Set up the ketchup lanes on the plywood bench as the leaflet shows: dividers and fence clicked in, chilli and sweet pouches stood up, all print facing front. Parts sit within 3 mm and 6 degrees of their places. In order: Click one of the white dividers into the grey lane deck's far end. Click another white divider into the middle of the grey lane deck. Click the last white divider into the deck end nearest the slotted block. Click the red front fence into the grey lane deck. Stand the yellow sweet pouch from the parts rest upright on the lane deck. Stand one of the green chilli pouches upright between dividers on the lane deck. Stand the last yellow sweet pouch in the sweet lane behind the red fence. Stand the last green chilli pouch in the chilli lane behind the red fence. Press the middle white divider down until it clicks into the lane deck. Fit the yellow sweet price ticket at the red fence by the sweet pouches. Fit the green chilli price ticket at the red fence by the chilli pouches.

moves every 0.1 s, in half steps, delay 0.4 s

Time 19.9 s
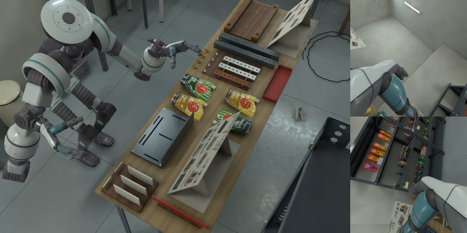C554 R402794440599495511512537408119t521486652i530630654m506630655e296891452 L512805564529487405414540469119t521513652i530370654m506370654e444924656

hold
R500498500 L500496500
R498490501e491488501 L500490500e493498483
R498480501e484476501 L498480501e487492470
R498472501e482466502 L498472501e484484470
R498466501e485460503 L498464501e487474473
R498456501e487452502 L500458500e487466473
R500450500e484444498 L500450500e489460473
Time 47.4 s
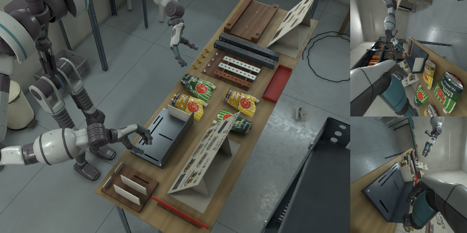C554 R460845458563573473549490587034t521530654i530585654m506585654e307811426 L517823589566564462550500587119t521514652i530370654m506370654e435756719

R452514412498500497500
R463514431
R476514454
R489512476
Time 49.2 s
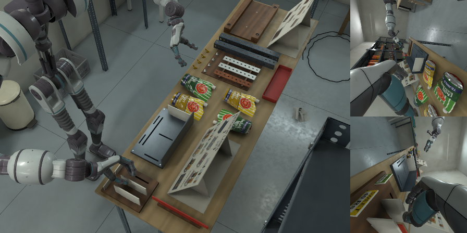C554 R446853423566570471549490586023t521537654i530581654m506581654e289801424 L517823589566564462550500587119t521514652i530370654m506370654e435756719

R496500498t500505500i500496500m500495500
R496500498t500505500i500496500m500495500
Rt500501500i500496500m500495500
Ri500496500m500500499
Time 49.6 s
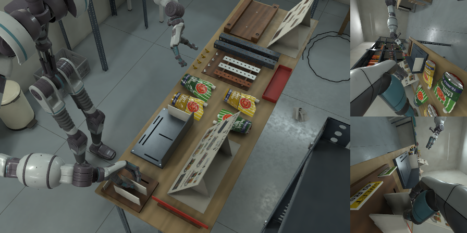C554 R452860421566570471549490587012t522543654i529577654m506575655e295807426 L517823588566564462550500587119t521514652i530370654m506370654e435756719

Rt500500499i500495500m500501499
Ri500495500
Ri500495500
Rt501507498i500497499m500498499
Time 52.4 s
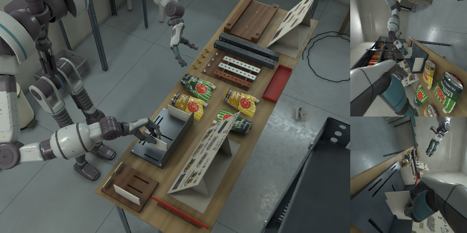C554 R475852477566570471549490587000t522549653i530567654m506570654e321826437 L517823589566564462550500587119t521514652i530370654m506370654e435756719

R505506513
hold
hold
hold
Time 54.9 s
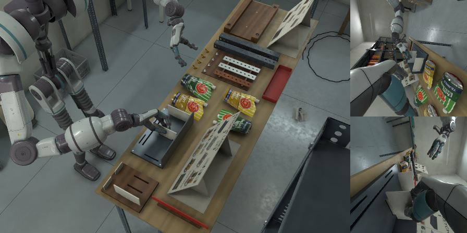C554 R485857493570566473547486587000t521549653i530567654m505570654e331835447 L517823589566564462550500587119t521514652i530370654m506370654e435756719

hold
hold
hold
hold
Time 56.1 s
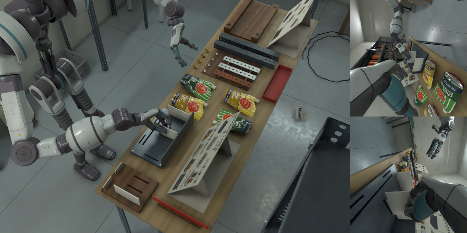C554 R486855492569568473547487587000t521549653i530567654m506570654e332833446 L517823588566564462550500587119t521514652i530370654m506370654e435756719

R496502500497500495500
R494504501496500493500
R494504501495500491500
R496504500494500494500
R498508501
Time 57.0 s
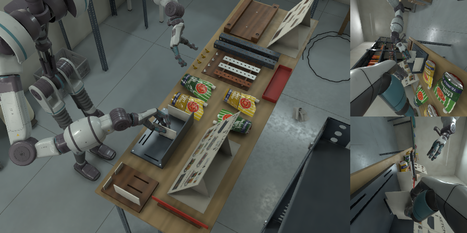C554 R485855492572563471546487588000t521549653i530567654m506570654e329835447 L517823589566564462550500587119t521514652i530370654m506370654e435756719

R497502502502500503500
R502502499504500507500
R507504496505500509500t503527488
R507506496505500509500
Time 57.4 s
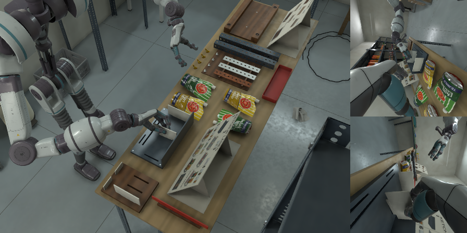C554 R485857492572563471546488588000t521549653i530567654m506570654e329835447 L517823589566564462550500587119t521514652i530370654m506370654e435756719

R505508497
R502510499
R498514501
R498514501
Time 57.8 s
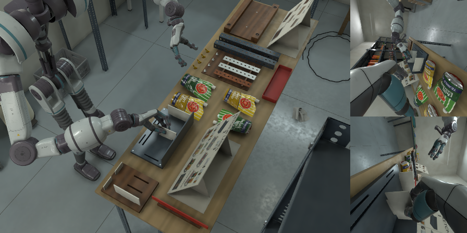C554 R485858492570566472547488588000t521549653i530567654m506570654e331834446 L517823589566564462550500587119t521514652i530370654m506370654e435756719

R498518501
R500522500
R499524498
R502502499500500500500
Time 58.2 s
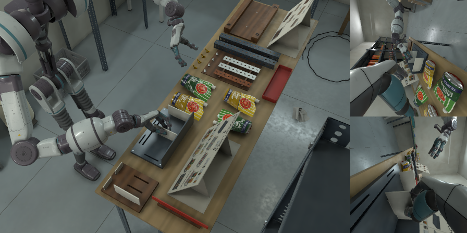C554 R486859492569568473547487587000t521549652i530568654m506570654e332834446 L517823589566564462550500587119t521514652i530370654m506370654e435756719

R502500499501500502500
hold
hold
L500500500
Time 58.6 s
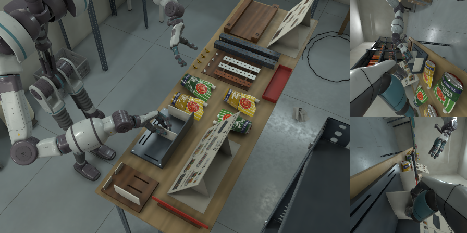C554 R485860492569567473547487587000t520550652i530568654m506570654e331834447 L517824589566564462550500587119t521514652i530370654m506370654e435756719

hold
hold
R500500500
hold
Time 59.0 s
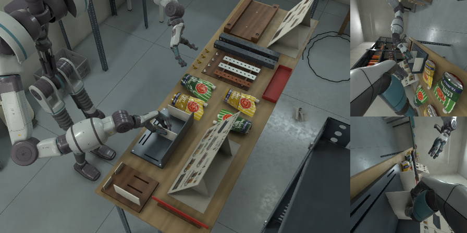C554 R485860492569568473547487587000t520550652i530568654m506571654e332834446 L517824589566564462550500587119t521514652i530370654m506370654e435756719

R500498500
hold
R500496500
hold
R500500500
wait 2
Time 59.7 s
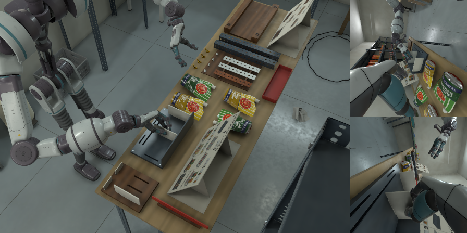C554 R486860492569568473547487587000t520550652i530568654m506571654e332834446 L517824588566564462550500587119t521514652i530370654m506370654e435756719

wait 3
R499502498t502520492i499487494m500493497
R499504498t501507498i500495498m500498499
R500502500t500499500i500501500m500501500
R498498501
R493484504t500499500
R485470506i500501500m500501500
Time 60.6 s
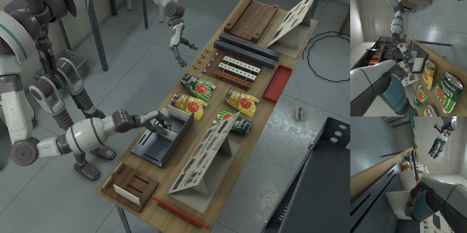C554 R486860492569568473547487587000t520550652i530568654m506571654e332834446 L517824588566564462550500587119t521514652i530370654m506370654e435756719

R476452511t500498500i500502500m500503500
R467444507t501492500i500507500m500507500
R458446478502500503500t501489500i499512499m500509500
R448458445501500506500t501487501i499513500m500511500
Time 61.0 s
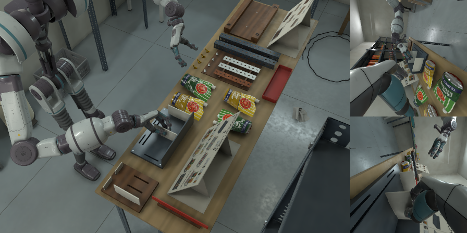C554 R485859492569568473547487587003t520547653i531570655m506572654e331834446 L517824588566564462550500587119t521514652i530370654m506370654e435756719

R446474418502500508500t500490501
R448486405505500509500m500504500
R451492399505500509500t500497500i500501500e437440451
R451494399504502507500m500499500e438440457
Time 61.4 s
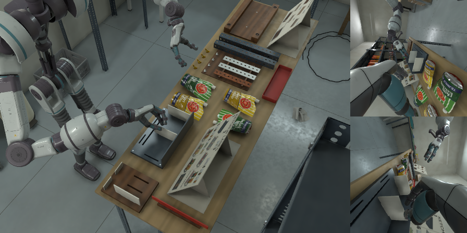C554 R479848492568568473547487587016t521541653i530577655m506579654e327831442 L517824589566564462550500587119t521514652i530370654m506370654e435756719

R450498402503502505500e439440461
R451494399502500503500e439438466
R449498400500500504500
R450500402
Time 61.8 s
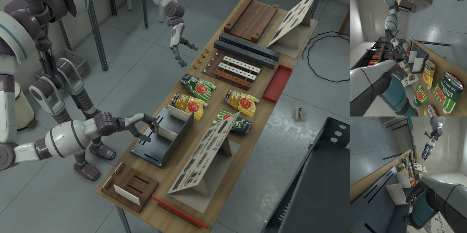C554 R469845477565572475548488587033t521532654i530585655m506586654e315818431 L517824588566564462550500587119t521514652i530370654m506370654e435756719

R450504402498500501500
R450504402499500498500
R449506403498502497500
R450508404495502496500
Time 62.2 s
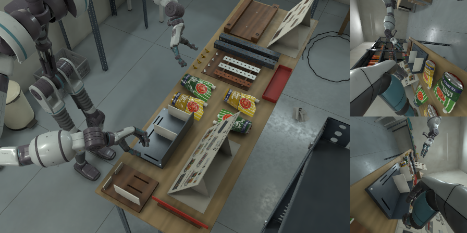C554 R457844454562575475549488587033t521531653i530585655m506585654e302806424 L517824588566564462550500587119t521514652i530370654m506370654e435756719

R451510406495500496500
R453514410496500498500
R461518428
R474518450
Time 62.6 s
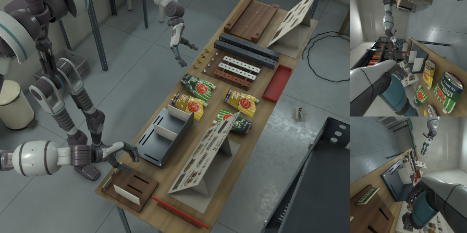C554 R447845434562574475549488586033t521531653i530585655m506585654e291798422 L517824588566564462550500587119t521514652i530370654m506370654e435756719

R487512473
R495504487
Re498492497
hold
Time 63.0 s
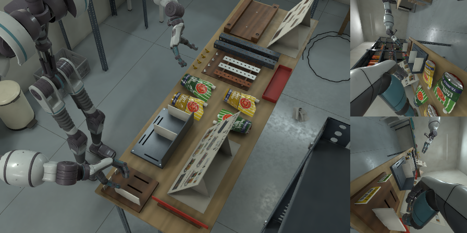C554 R438847418564572473549489587033t521531653i530585655m506585654e283794422 L517824588566564462550500587119t521514652i530370654m506370654e435756719

hold
R500500500499500498500
hold
R500500500 L500500500
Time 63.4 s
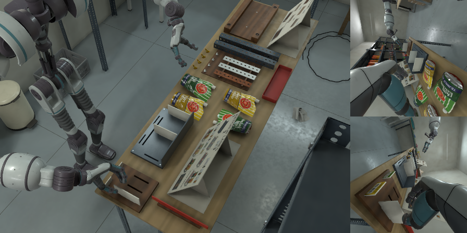C554 R436849412564572473549490587033t521531653i530585655m506585654e282794423 L517824589566564462550500587119t521514652i530370654m506370654e435756719

hold
hold
R510512497t500504500i500497500m500497500
R519524494t500505500i500495500m500495500
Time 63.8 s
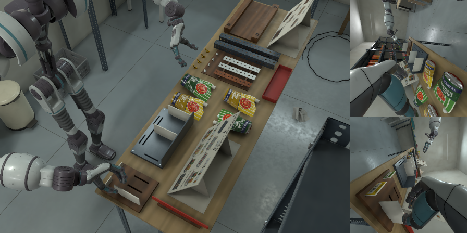C554 R436849413564572472549490587033t521531653i530585655m506585654e281794422 L517824588566564462550500587119t521514652i530370654m506370654e435756719

R531538489t500505500i500495500m500495500
R536542486501500502500t500505500i500495500m500495500
R532540488t500504500i500495500m500495500
R526530490t500504500i500495500m500495500
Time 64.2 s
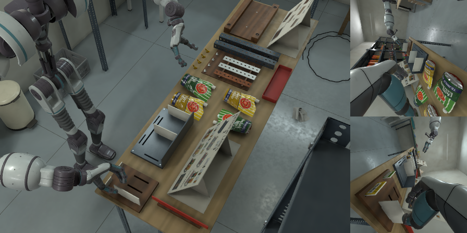C554 R436850412564571472549490587032t521532653i530585655m506584654e282795423 L517823589566564462550500587119t521514652i530370654m506370654e435756719

R512516493t500504500i500495500m500495500
R502506496t500505500i500495500m500495500
Rt500505500i500495500m500495500
R498500497t500505500i500494500m500495500
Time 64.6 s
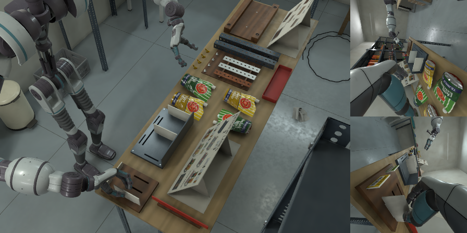C554 R442857410564572473548489587021t521537653i530579655m506579654e290803424 L517824589566564462550500587119t521514652i530370654m506370654e435756719

Rt500505500i500494500m500495500
Rt500500499i500494500m500495500
Rt501506498i500497499m500498499
Rt502517494i500491496m501496497
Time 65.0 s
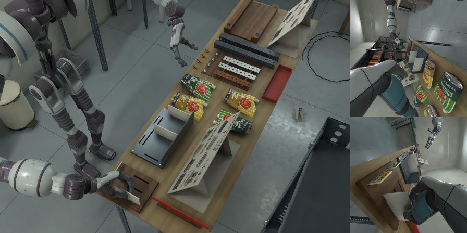C554 R445860409564572473549490587008t521543653i530572655m506572655e292805425 L517823589566564462550500587119t521514652i530370654m506370654e435756719

Rt503528490i500486493m501493496
Rt503529488i499484492m501491495
Ri499483492m500490495
hold
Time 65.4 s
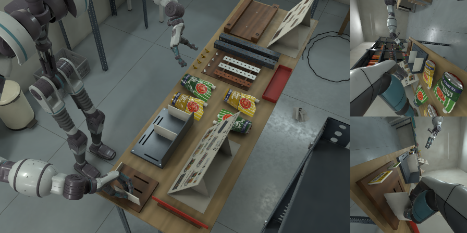C554 R444860408564572473549490587002t521544653i530566655m505568655e292805425 L517824589566564462550500587119t521514652i530370654m506370654e435756719

hold
R498482501
R501464506
R511458531e497474488
R521468561
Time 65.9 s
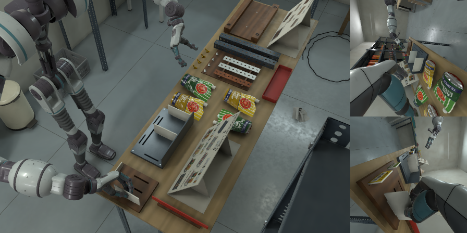C554 R444860408564572473549490587000t521548653i530566654m506569654e292805425 L517824588566564462550500587119t521514652i530370654m506370654e435756719

R531482586
R536492599
R537498605
R538498607
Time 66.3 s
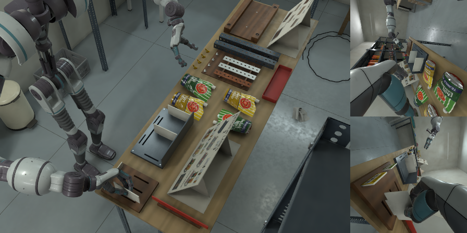C554 R445854411564572473549490587000t521548653i531567654m505568654e291802424 L517823588566564462550500587119t521514652i530370654m506370654e435756719

R539498604
R542500605
R546502600
R549506594
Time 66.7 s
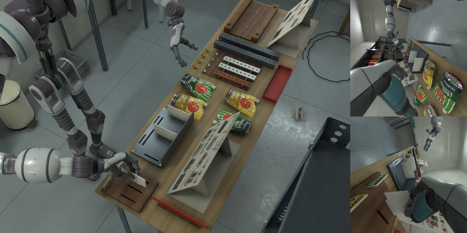C554 R452852430564572473549490587000t521548653i531567654m505568654e295803423 L517824589566564462550500587119t521514652i530370654m506370654e435756719

R540512574
R529514550
R513512527
R505508513
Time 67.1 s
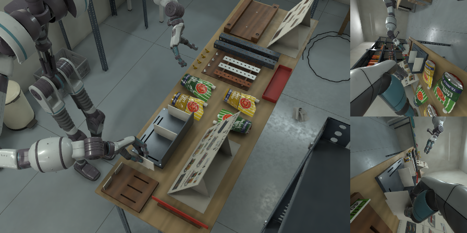C554 R460852451564572473549490587000t521548653i531567654m505568654e304810426 L517824589566564462550500587119t521514652i530370654m506370654e435756719

hold
hold
R500500500
hold
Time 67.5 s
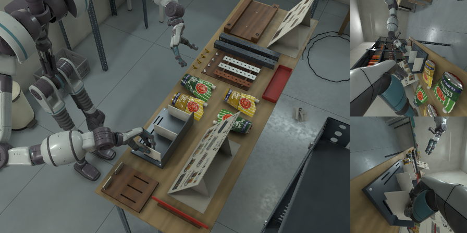C554 R467854463564572473549490587000t522548653i531567654m505568654e311817430 L518824589566564462550500587119t521514652i530370654m506370654e435756719

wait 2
R501502497498500497500m501489495
R502504496497498495500
R502506496498496492500
R502504496498496492500
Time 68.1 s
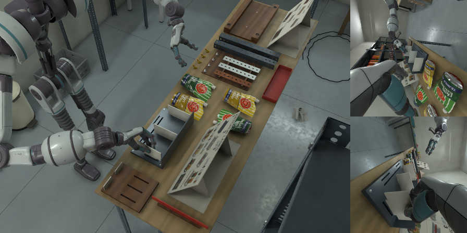C554 R467855463564572473549489587000t522548653i531567654m505568654e312817430 L517824589566564462550500587119t521514652i530370654m506370654e435756719

R500506496498498492500
R501506497497498495500
R500508500
R501506502
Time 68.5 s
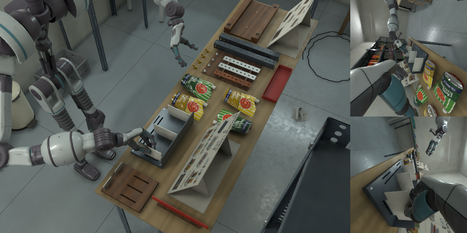C554 R468855463567569473547489588000t522548653i531567654m505568654e311817430 L517824589566564462550500587119t521514652i530370654m506370654e435756719

R501508502
R498506501
R497504502
R498502501502500503500
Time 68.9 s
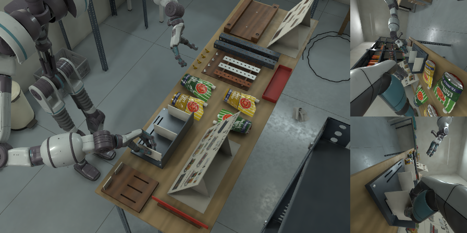C554 R468856462570567473545489588000t522548653i531567654m505568654e310817430 L517824588566564462550500587119t521514652i530370654m506370654e435756719

R503502498506500506500
R507504496507500508500
R507506496504500507500
R503508498503500505500
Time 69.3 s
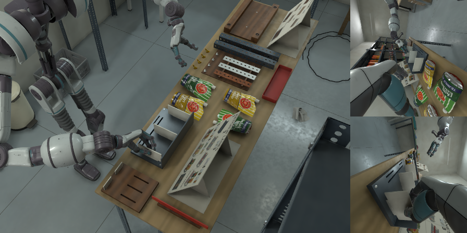C554 R468858462569567473545489588000t522548653i531567654m505568654e310818431 L517824588566564462550500587119t521514652i530370654m506370654e435756719

R500510500
R500512500
R500516500
R500520500t504526489m502488494
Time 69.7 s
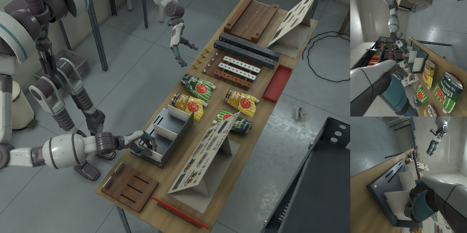C554 R469859462566571475546488588000t522548653i531567654m505568654e312817430 L517824588566564462550500587119t521514652i530370654m506370654e435756719

R500524500
R499526498
R502502499t504527489m500490496
R502500499
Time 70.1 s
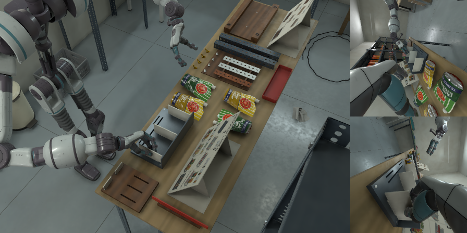C554 R469860462566571476546487588000t521548652i531566654m505568654e313817430 L517824589566564462550500587119t521514652i530370654m506370654e435756719

L503498498
hold
hold
hold
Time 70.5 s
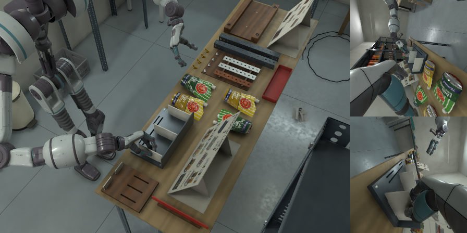C554 R469860462566571476546488588000t521548652i531566654m506568655e312818430 L517824589566565462550500587119t521514652i530370654m506370654e435756719

hold
R500500500
R500498500
hold
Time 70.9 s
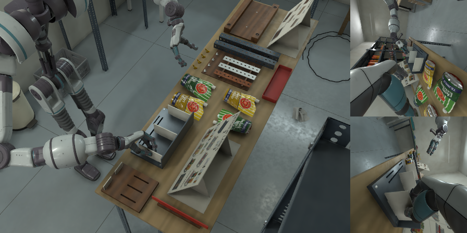C554 R468860462566571476546488588000t521548652i531566654m505568655e312818430 L517824589566564462550500587119t521514652i530370654m506370654e435756719

hold
R500496500
R500500500 L500500500
hold
Rt502527489m501490495
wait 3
Rt502526490i498484493
R500502500t501513496i499492497m501495498
Rt501500500i501500500m500499500
Rt500499500i501500500m500501500
R500498500i500501500
R496486500t500500499m500501499
R491468501t500499499i500501499m500501499
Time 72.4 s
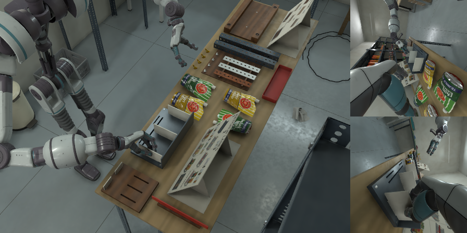C554 R468860462566571476546488588000t521548653i530567654m505568655e312817430 L517824589566564462550500587119t521514652i530370654m506370654e435756719

R486452499t500495499i501506499m500506499
R480446493t500491501i500511500m500510500
R474450467499500503500t500488501i499515499m500511500
R468462433t501489501i499512500m500510500
R469480410502500503500i499506500
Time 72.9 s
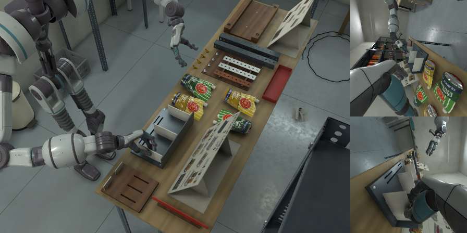C554 R468858462566571476546488588004t521546653i530569655m505571655e312816429 L518824588566564462550500587119t521514652i530370654m506370654e435756719

R468496401i500501501
R472502399502500503500t500499500
R474506398
R485508398500502504500
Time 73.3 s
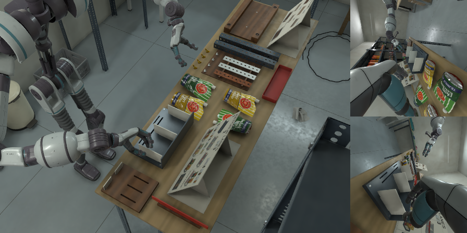C554 R463847456565572475546489588028t521534653i530584654m505582654e307809425 L517824589566564462550500587119t521514652i530370654m506370654e435756719

R497514398501502506500
R520520403
R539530411502502503500
R558536425501502506500
